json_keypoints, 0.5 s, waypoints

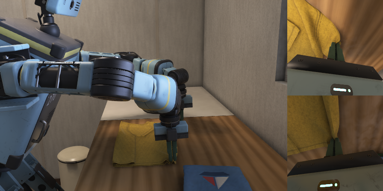R 536 -158 823, 6 -2 -100, 100 -1 6, 3. L 608 145 840, 4 0 -100, 100 0 4, 3. Base. Camera 426 -1046 1262, 2 97 -24, 100 -3 -3
{"right": {"points": [529.0, -155.9, 942.5, 524.1, -158.3, 822.1, 547.1, -158.5, 823.4]}, "left": {"points": [603.0, 145.4, 959.5, 619.1, 145.2, 840.0, 596.3, 145.2, 839.1]}, "base": [0.0, 0.0, 0.000]}

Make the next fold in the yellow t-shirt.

{"right": {"points": [510.7, -156.3, 953.7, 516.4, -158.7, 833.2, 541.5, -158.9, 837.1]}, "left": {"points": [565.3, 148.2, 993.9, 589.2, 148.1, 875.9, 569.3, 148.2, 873.5]}, "base": [-0.2, 0.1, 0.000]}
